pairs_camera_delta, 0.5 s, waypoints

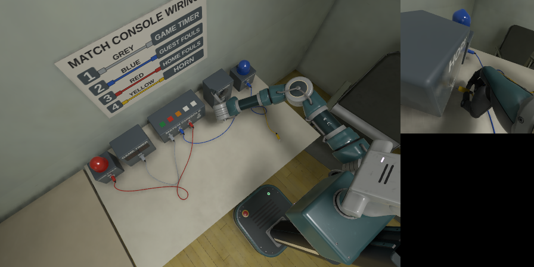R 151 -156 1145, -14 6 99, 84 -52 16, 1, tips 18 34 106, 19 56 108, 7 45 63, -10 43 56, -22 42 51. Base. Camera 1042, -4 -38 -92

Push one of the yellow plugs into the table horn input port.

position x=-7 y=-8 z=+3 rotation rx=+0.0 ry=-0.4 rz=-1.0 grip=-1 thumb thumb_x=+1 thumb_y=+7 thumb_z=-4 index index_x=+1 index_y=-8 index_z=-4 middle middle_x=+0 middle_y=+0 middle_z=+0 ring ring_x=+0 ring_y=+0 ring_z=+0 little little_x=+0 little_y=+0 little_z=+0 | base forward=+0 left=+0 turn_left=+0.0
